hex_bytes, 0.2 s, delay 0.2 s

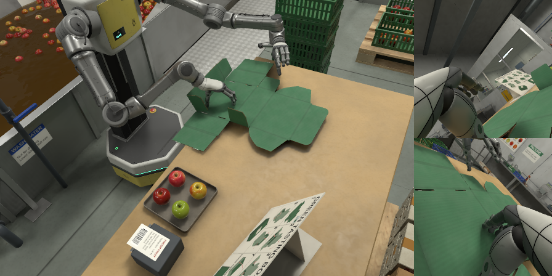R -35 994 1086, 15 99 -9, 99 -15 -5, 104, tips 9 -11 133, 25 112 135, 7 113 135, -11 113 131. L 243 923 1202, -1 55 -83, 2 83 55, 104, tips 9 10 133, 25 -110 136, 6 -113 135, -11 -113 131. Base. Camera 1812, -7 75 66, 100 10 0

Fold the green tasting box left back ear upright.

80B8007F07337A37FA00080080080080080080080080080080080080087C7B78B7800800800000800800800800800800800800800800800800800800800
